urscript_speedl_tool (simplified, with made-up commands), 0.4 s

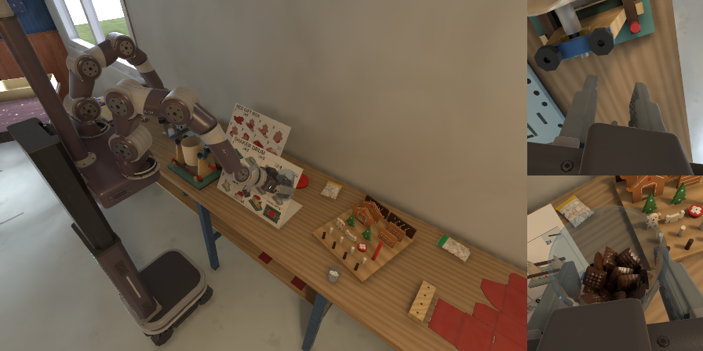R 88 705 760, 77 55 32, 40 -4 -91, 72. L -499 784 1261, 0 100 -1, -94 -1 -35, 33. Base. Camera 993, 0 65 76, 100 0 0

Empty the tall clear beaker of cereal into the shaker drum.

right: speedl(in_tool([-0.019, -0.228, -0.060, 0.27, 0.08, -0.33]), a=5)
right: rq_move(69)
left: speedl(in_tool([-0.001, 0.000, 0.000, 0.00, 0.00, 0.00]), a=5)
left: rq_move(166)
set_base([0.000, 0.000, 0.000])
